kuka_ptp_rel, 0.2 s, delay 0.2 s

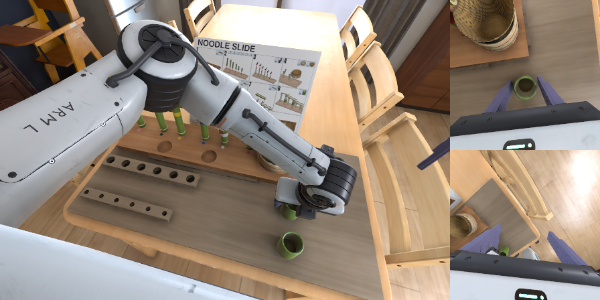R joints 123 71 -111 114 103 -95 88, 389 -343 972, 0 0 -100, -72 -70 0, 128. L joints 92 -12 -119 87 77 -64 105, 401 -106 748, 26 0 -97, -1 -100 0, 68. Torso joints 317. Base. Head 14 52. Camera 143 18 1279, 60 15 -79, 24 -97 0

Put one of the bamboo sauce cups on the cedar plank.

L: PTP_REL {A1 0.31, A2 0.10, A3 0.28, A4 0.23, A5 0.20, A6 -0.23, A7 -0.02}
L: GRIP(40.2)
